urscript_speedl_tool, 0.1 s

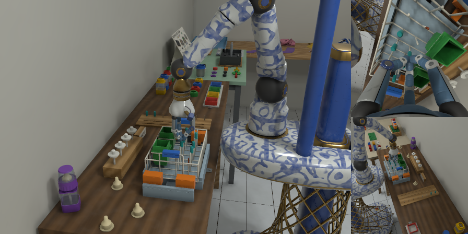R 19 551 1058, 0 100 0, -98 1 20, 0, tips 0 -6 147, 7 4 147, -6 4 147. Base. Camera 686, 0 41 91, 100 1 0

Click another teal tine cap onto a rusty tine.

speedl(in_tool([-0.001, 0.004, 0.043, 0.00, 0.00, 0.00]), a=5)
rq_move(255)
set_thumb([0.000, 0.000, 0.000])
set_index([0.000, 0.000, 0.000])
set_middle([0.000, 0.000, 0.000])
set_base([0.000, 0.000, 0.00])
